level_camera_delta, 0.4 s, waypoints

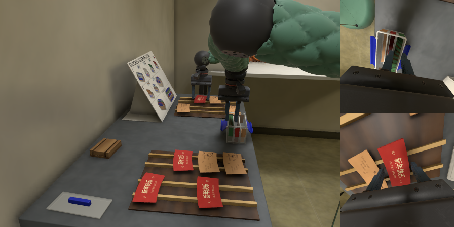R 168 430 1418, 0 100 -1, -98 0 21, 72. L 235 374 960, -1 100 0, -98 0 20, 22. Base. Camera 1221, 0 35 94, 100 0 0

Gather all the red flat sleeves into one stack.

R500502500500500500505 B500500500
